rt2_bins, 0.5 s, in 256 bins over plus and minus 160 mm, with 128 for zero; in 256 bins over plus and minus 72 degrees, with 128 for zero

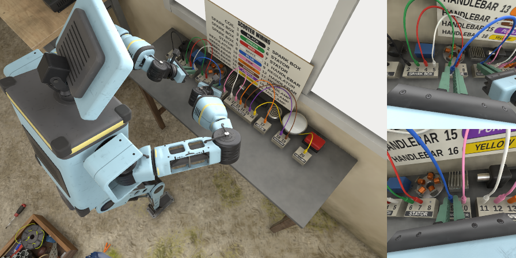R 603 -134 55, 75 15 -64, 20 -98 1, 10. L 555 -7 119, 75 -14 -65, -19 -98 -2, 10. Base. Camera 80 -636 1189, 23 35 -91, 70 -71 -10

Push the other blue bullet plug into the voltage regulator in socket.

0 128 128 120 128 128 128 255 128 128 128 128 128 128 255 128 128 128
